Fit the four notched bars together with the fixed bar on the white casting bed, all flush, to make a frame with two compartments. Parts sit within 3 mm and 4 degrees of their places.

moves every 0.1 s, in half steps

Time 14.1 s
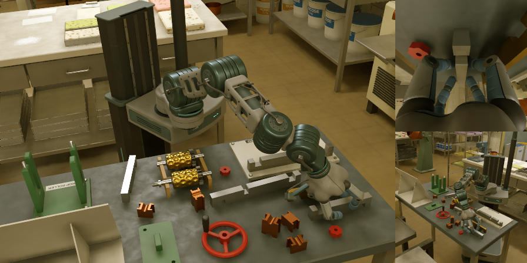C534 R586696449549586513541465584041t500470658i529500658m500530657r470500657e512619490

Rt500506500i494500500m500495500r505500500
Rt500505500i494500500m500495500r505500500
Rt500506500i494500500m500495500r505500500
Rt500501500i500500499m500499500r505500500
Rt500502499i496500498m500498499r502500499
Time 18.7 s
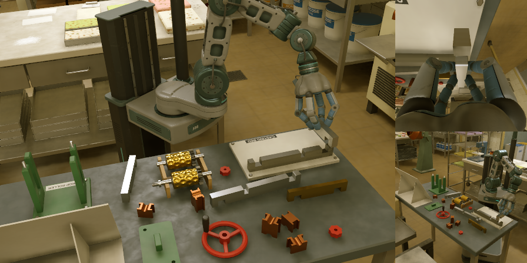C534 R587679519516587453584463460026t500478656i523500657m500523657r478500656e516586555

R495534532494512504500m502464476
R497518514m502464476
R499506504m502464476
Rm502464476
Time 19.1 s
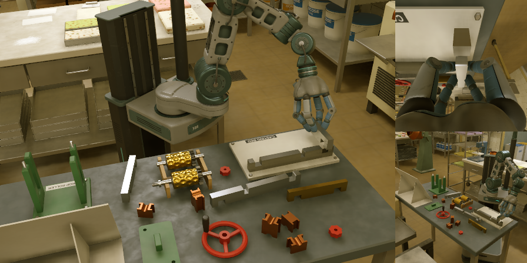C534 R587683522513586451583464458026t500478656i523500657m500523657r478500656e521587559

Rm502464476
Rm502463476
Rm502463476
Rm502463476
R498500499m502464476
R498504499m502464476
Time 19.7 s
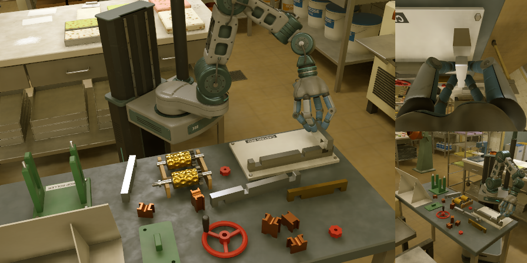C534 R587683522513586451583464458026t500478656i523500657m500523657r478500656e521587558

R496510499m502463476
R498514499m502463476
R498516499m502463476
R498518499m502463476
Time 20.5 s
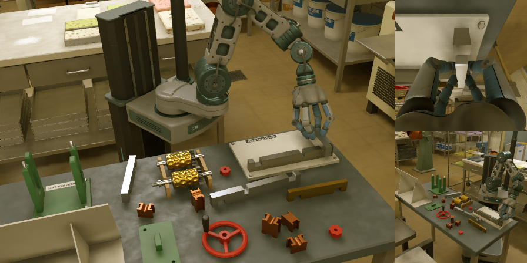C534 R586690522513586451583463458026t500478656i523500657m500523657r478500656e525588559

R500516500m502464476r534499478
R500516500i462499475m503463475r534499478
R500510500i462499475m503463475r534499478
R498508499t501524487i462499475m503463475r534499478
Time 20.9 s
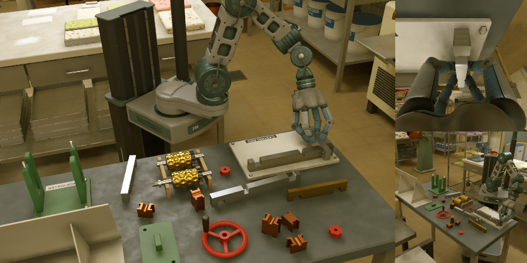C534 R586693522513586451583464458026t500478656i523500657m500523657r478500656e527589559

R498504499i462499475m503463475r534499478
Ri462499475m503463475r534499478
Ri462499475m503463475r534499478
Ri462499475m503463475r534499478
Ri462499475m503463475r534499478
R500504500t500512495i479500490m502480490r519500491
Rt500500501i499500500m500501500r499500500
Rt500498500i502500500m500502500r498500500
Rt500496500i504500500m500504500r496500500
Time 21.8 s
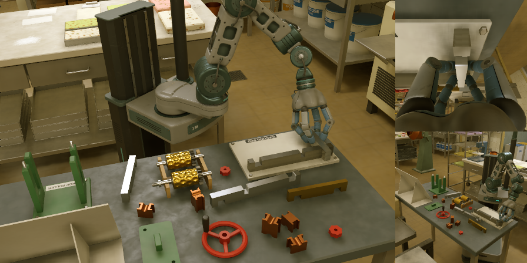C534 R586693522513586451583464458031t500476657i526500658m500526657r475500657e527589559

Rt500491500i509500500m500508500r491500500
Rt500489500i510500499m500510500r490500500
Rt500491500i510500500m500507500
Rt500492500i509500500m500503500r496500500
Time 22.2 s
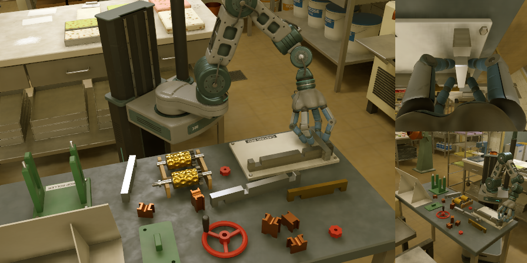C534 R586694522513586451583463458048t500468656i533500656m500535657r466500657e528589559

R500498500t500493501i507500501r499500501
R498492499t500499501i499500500m500496499r503500500
R498472499t500507499i489500498m500489497r511500497
R498442499t500516495i476500492m500479492r521500492
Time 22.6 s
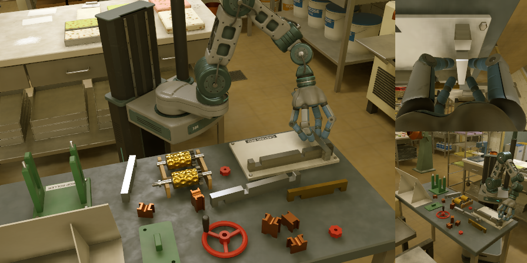C534 R586689522513586451583464458041t500468656i531500656m500529656r471500656e525588558

R493424489504504495500t500518493i473500488m500475488r525500488
R480428467510510489500t500494502i508500503m500509503r491500503
R470442453515514482500t500488505
R470458455516518478500
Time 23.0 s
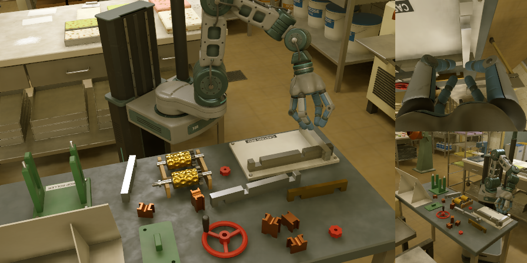C534 R582675515519589457576459449041t500468657i529500656m500529656r471500656e510586554

R469470461516522478500i509500503
R471476462516526478500
R468478460518526479500
R464480459518528481500
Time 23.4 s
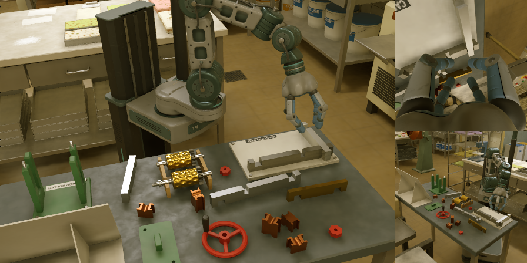C534 R575670507526590465557456431049t500466658i534500658m500534657r466500657e497585550

R461482456514528484500
R459486455516530487500e462502488
R457488454515532488500e468502488
R457490454514532490500
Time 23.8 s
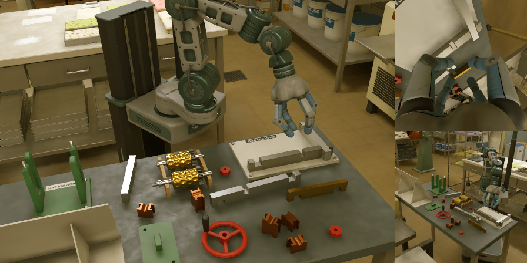C534 R566667497527591469535460415049t500466658i534500658m500534657r466500657e488586548

R456494456515532493500
R454500456515534493500
R453502455516534491500
R454504458514532492500
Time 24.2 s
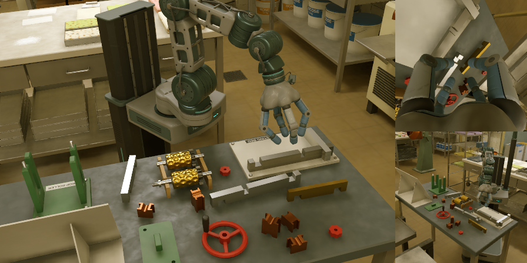C534 R556667488525593473510470405049t500466658i534500658m500534657r466500657e485586547

R456508458515532493500
R455514460517532495500
R457516461518532496500
R460516464520530499500
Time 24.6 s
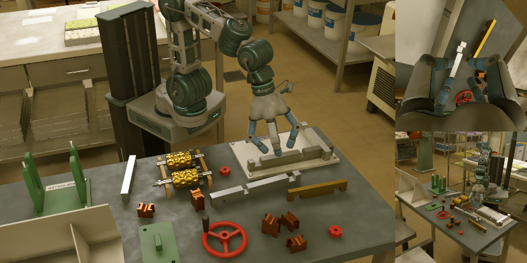C534 R547670480523595479486482403049t500466658i534500658m500534657r466500657e484585544

R460520469523528500500
R464522470525526501500
R466526471526526503500
R467528473526526503500
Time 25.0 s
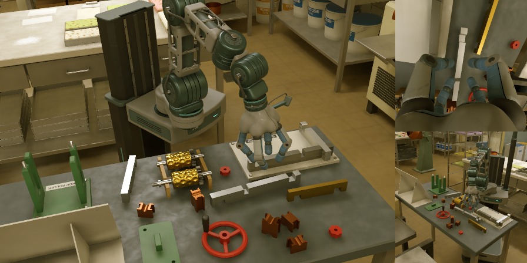C534 R539675474518598494467500406049t500466658i534500658m500534657r466500657e487586534

R468536476525522503500
R468546476520516503500
R477546481514510503500
R488530491
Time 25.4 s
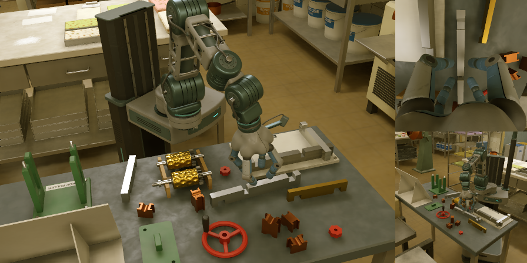C534 R533684470516599505456512411049t500466658i534500658m500534657r466500657e490588522

R496512499
R499504502500500500500
hold
hold
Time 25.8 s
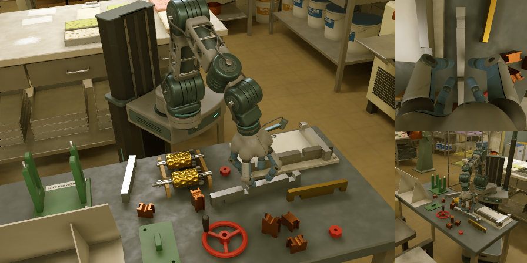C534 R533685470516599505456512411049t500466658i534500658m500534657r466500657e490588521

hold
R500506500t500496500i504500500m500503500r497500500
R500514500
R501524503501500498500t500497500i503500500m500503500r497500500
R501532503
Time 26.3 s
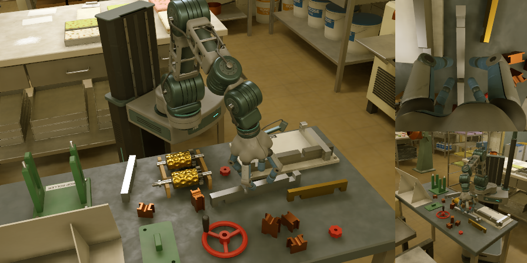C534 R533688470517598506457512411055t500462658i537500658m500537657r463500657e491589520

R500536500
R500534500
R500526500
R500518500
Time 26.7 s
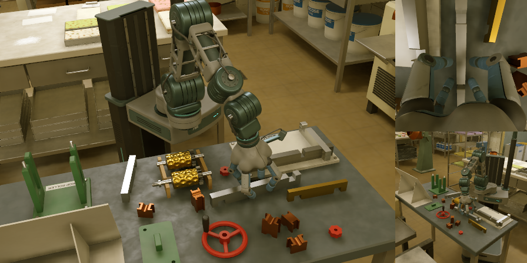C534 R533695470517598506457513411056t500462658i537500658m500537657r463500658e492590517

hold
hold
hold
Rt500505500i495500500m500495500r505500500
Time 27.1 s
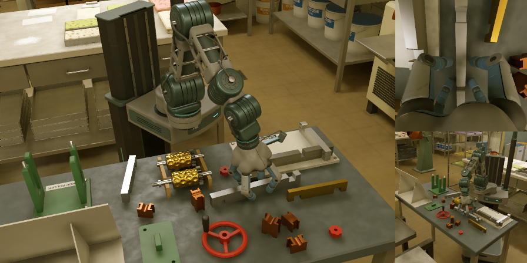C534 R533696470517598506457513411056t500462658i537500658m500537657r463500658e493590517

hold
Rt500505500i495500500m500495500r505500500
Rt500505500i495500500m500495500r505500500
Rt500505500i495500500m500495500r505500500
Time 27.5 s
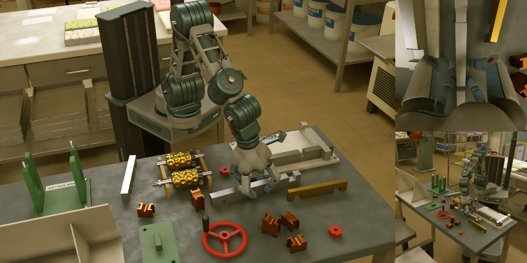C534 R533696470517598506457513411043t500469658i531500658m500531657r469500657e493590517

Rt500505500i495500500m500495500r505500500
Rt500505500i495500500m500495500r505500500
Rt500505500i495500500m500495500r505500500
Rt500505500i495500500m500495500r505500500
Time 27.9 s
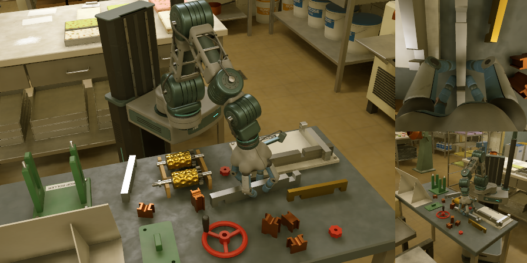C534 R533696470517598506457513411032t500475658i526500658m500526658r474500658e493590517

Rt500500499i499500500m500498500r501500500
Rt500510495i485500493m500486493r515500493
Rt500520490i471500484m500472484r529500484
Rt500526485i462500475m500462475r538500475
Rt500520490i470500482m500471483r530500482
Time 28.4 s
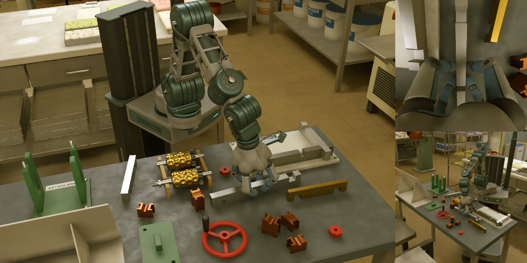C534 R533696470517598506457513411027t500477656i523500657m500523656r477500657e493590517

R500494500t500517492i474500485m500475486r525500486
R500484500
R500470500t500518491i472500484m500473484r527500484
R500458500t500517491i474500485m500474485r526500485
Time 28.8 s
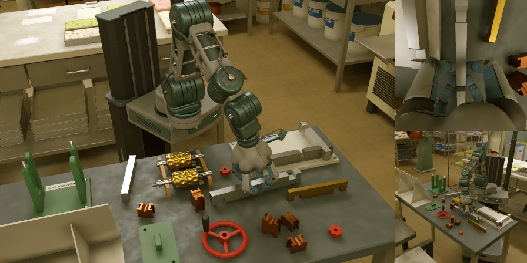C534 R533693470517598506456513411027t500477656i523500657m500523656r477500657e492590518

R499456502t500518491i472500484m500473484r527500484
R499462502t500520490i469500481m500470482r531500482
R500476500t500523488i466500478m500466479r534500479
Rt500524487i464500476m500465477r535500477
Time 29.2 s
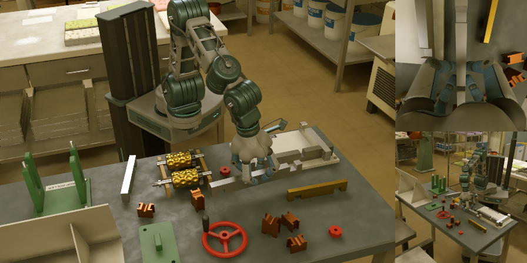C534 R533686470517598506456512411026t500477656i523500657m500523656r477500657e491588521

hold
hold
hold
R499490502
R502484505500498500500
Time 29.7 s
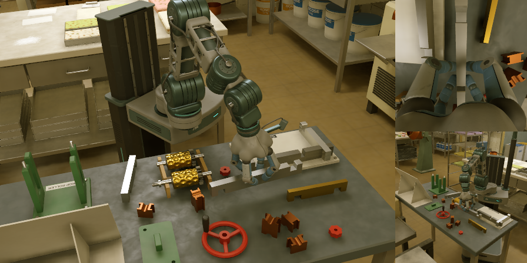C534 R533686470517598506457513411026t500477656i523500657m500523656r477500657e490588521

R509472516496488501500
R516462525493478502500
R518464528493470502500
R515474523493464502500
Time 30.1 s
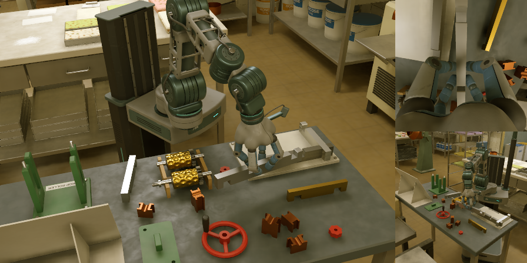C534 R536679475515599504470509405026t500477656i523500657m500523656r477500657e490587527

R510480519493464502500
R510480521493464502500e491498514
R509480522493462502500e489498513
R509484522492462504500
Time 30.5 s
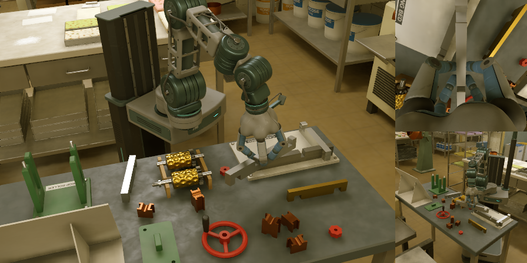C534 R538676479513599503497503400026t500477656i523500657m500523656r477500657e488586530

R511484523494462504500
R511484523495464502500
R509484522495464502500
R508486524495462502500
